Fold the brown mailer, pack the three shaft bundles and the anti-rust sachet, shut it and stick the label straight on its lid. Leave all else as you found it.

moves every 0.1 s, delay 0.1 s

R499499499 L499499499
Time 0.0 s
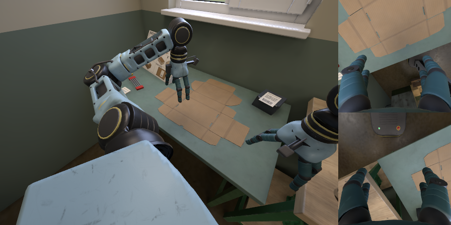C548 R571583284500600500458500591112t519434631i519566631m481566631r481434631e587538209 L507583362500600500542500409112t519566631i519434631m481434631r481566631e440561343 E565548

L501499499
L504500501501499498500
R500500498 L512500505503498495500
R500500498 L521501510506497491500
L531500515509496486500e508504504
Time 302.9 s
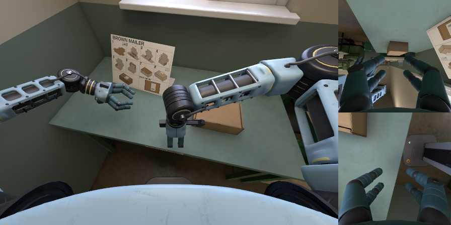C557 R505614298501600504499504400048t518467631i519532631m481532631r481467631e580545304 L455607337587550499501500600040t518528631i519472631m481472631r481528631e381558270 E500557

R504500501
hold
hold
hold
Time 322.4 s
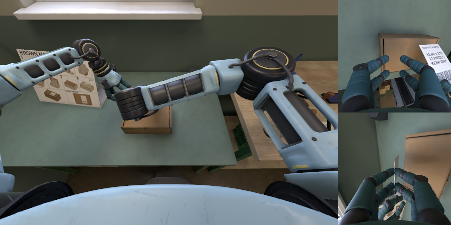C557 R476599334500571570499570429000t518495631i519506631m481506630r481494630e551547306 L446610343531595489595469499022t518519631i519481631m481481631r481519631e388551283 E500557

L496501502514521495500
L496501502514521495500
L496501502514521495500
L496501502513520495500
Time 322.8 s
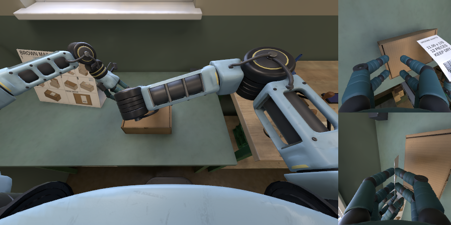C557 R476599334501571570499570429000t518495631i519506631m481506630r481494630e551547306 L444611344534594496590466472022t518519631i519481631m481481631r481519631e386553280 E500557

L498501500509515496500
L499500500505508498500
hold
hold
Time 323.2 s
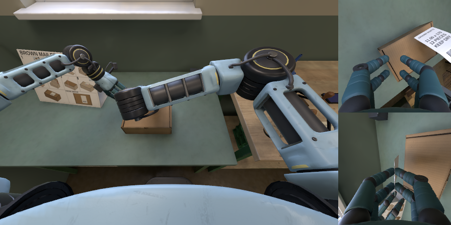C557 R476599334501571570499570429000t518495631i519506631m481506630r481494630e551547306 L443611344538593499583466455022t518519631i519481631m481481631r481519631e384553278 E500557

hold
R501510499500499500500
R501521500500498499500
R501527499
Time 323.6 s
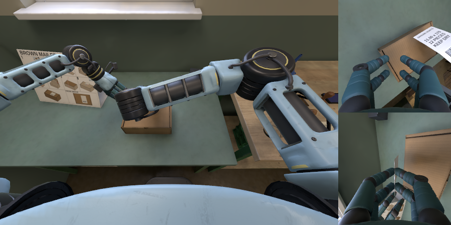C557 R476601335500571571500571429000t518495631i519506631m481506630r481494630e551549306 L443611344537593500583466455022t518519631i519481631m481481631r481519631e384553278 E500557

R501526498 L503500499501500501500
R501524491 L516503498501500505500e508496511
R501523484 L532507496500500510500e517495521
R501525478 L544510495500500514500e525495529
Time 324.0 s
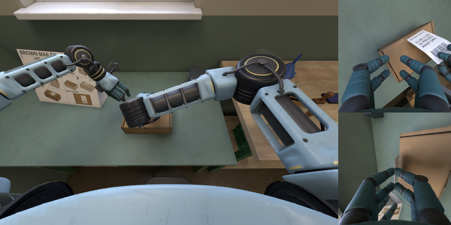C557 R476611332500571571501571429000t518495631i519506631m481506630r481494630e550553306 L449613344532595500585472455022t518519631i519481631m481481631r481519631e386552281 E500557

R502526476 L549512494500500516500e532495534
R502527477 L550513495501500516500
R501526480 L549514494501500516500
R500526486 L545514493501500514500
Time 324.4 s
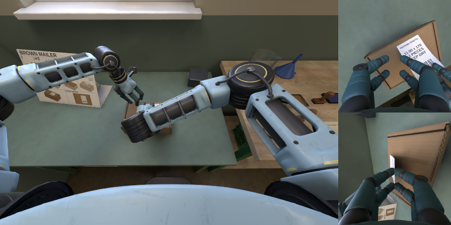C557 R476618326500571571501571429000t518495631i519506631m481506630r481494630e547557305 L462617343516599500588485455022t518519631i519481631m481481631r481519631e397551292 E500557

R500524491 L540514492500500513500
R501517495 L535515492500499511500
R501509497 L530515492500500509500
L521511493501500506500
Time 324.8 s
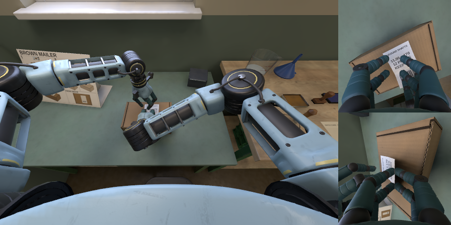C557 R476625324500571571501571429000t518495631i519506631m481506630r481494630e545561304 L473622341503600500589497455022t518519631i519481631m481481631r481519631e409551299 E500557

L512506495
hold
hold
hold
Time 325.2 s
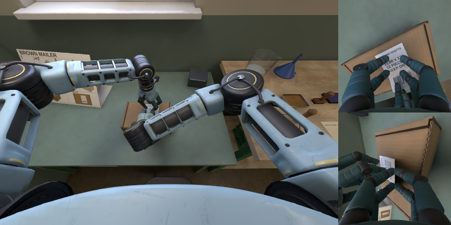C557 R476625324500571570501570429000t518495631i519506631m481506630r481494630e545561304 L476623340500600500589500455022t518519631i519481631m481481631r481519631e412552301 E500557

L501506499
L501512499
L501518499
L501518499
L501514499
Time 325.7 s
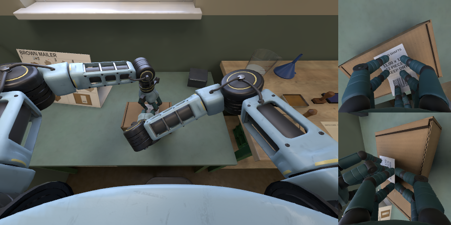C557 R476625324500571570501570429000t518495631i519506631m481506630r481494630e545561304 L476627340500600500589500455022t518519631i519481631m481481631r481519631e413554301 E500557

L500508499
hold
Lr500501502
hold
